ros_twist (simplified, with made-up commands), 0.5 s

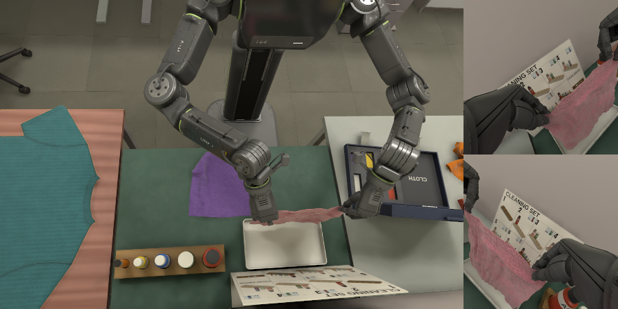R 645 -80 1062, 1 24 -97, 99 15 4, 0, tips 12 34 106, 20 43 106, 5 45 107, -8 36 47, -18 35 42. L 646 127 1065, 0 -24 -97, -98 19 -4, 0, tips 13 -36 105, 22 -41 105, 3 -38 106, -9 -36 47, -18 -35 43. Base. Camera 766 -261 1814, -36 11 -93, 6 99 9

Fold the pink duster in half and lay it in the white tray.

right_twist: {linear: {x: 0.023, y: 0.009, z: -0.077}, angular: {x: 0.00, y: 0.00, z: 0.00}}
right_gripper: {position: 0.000}
right_thumb: {thumb_x: 0.000, thumb_y: 0.000, thumb_z: 0.000}
right_index: {index_x: 0.000, index_y: 0.000, index_z: 0.000}
right_middle: {middle_x: 0.000, middle_y: 0.000, middle_z: 0.000}
right_ring: {ring_x: 0.000, ring_y: 0.000, ring_z: 0.000}
right_little: {little_x: 0.000, little_y: 0.000, little_z: 0.000}
left_twist: {linear: {x: 0.026, y: 0.008, z: -0.075}, angular: {x: 0.00, y: 0.00, z: 0.00}}
left_gripper: {position: 0.000}
left_thumb: {thumb_x: 0.000, thumb_y: 0.000, thumb_z: 0.000}
left_index: {index_x: 0.000, index_y: 0.000, index_z: 0.000}
left_middle: {middle_x: 0.000, middle_y: 0.000, middle_z: 0.000}
left_ring: {ring_x: 0.000, ring_y: 0.000, ring_z: 0.000}
left_little: {little_x: 0.000, little_y: 0.000, little_z: 0.000}
cmd_vel: {linear: {x: 0.000, y: 0.000}, angular: {z: 0.000}}
